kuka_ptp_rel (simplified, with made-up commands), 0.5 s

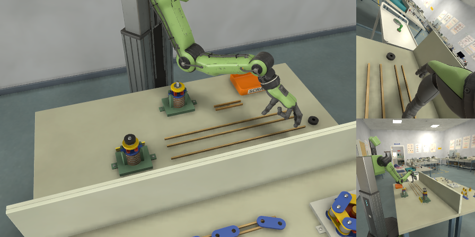R joints 25 4 87 -73 -7, 622 -205 890, 3 -14 -99, 100 6 2, 96, tips 15 -12 123, 23 106 124, 6 107 125, -10 40 66. Torso joints 757. Base. Camera 756 -1096 1749, -38 58 -72, 85 53 -1

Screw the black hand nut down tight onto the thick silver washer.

PTP_REL {A1 0.15, A2 0.01, A3 0.65, A4 -0.78, A5 -0.01}
SET_torso({t1 -23.6})
